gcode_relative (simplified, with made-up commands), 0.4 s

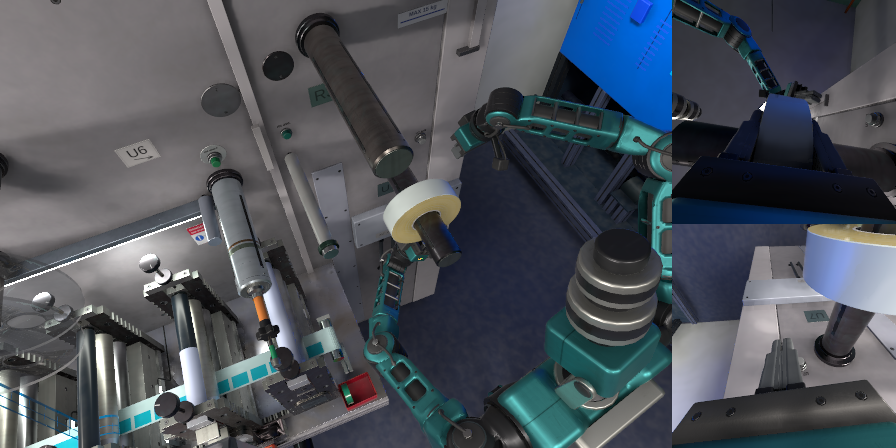R 558 -158 1275, 40 2 -92, 3 100 4, 1. L 503 -56 1137, -11 -52 85, 98 -20 0, 55. Camera 78 385 2065, 50 -21 -84, -52 -85 -11

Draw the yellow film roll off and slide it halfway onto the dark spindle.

T1 G91 G1 X37.8 Y15.8 Z-22.1 A1.3 B-9.3 C-0.6 S0.1
T2 G91 G1 X9.9 Y0.0 Z-10.0 A-0.4 B0.0 C0.0 S78.3
